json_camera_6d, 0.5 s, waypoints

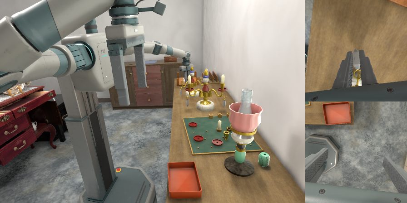R -50 -29 493, 9 93 37, -26 38 -89, 128. L 341 -189 1785, 11 96 26, 94 -18 28, 15. Base. Camera 594, -9 -92 -37
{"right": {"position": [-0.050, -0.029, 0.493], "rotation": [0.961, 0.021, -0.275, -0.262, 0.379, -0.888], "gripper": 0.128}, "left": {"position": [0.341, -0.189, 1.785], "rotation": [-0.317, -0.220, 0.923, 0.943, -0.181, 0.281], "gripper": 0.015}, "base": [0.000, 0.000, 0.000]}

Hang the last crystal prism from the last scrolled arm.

{"right": {"position": [-0.050, -0.029, 0.493], "rotation": [0.961, 0.022, -0.275, -0.262, 0.379, -0.887], "gripper": 0.128}, "left": {"position": [0.342, -0.189, 1.784], "rotation": [-0.316, -0.220, 0.923, 0.943, -0.180, 0.280], "gripper": 0.028}, "base": [0.000, 0.000, 0.000]}
